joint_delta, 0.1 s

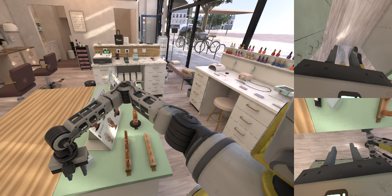R joints 106 81 -116 107 -90 80 -56, 379 -410 181, 0 0 -100, -99 15 0, 42. L joints 96 37 -105 97 93 -78 52, 460 154 182, 0 0 -100, -13 -99 0, 33. Torso joints 457. Base. Camera 274 -47 696, -42 -75 -51, -88 48 2

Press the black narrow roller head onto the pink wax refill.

R474495512357522488435500 L500500500499500500500467
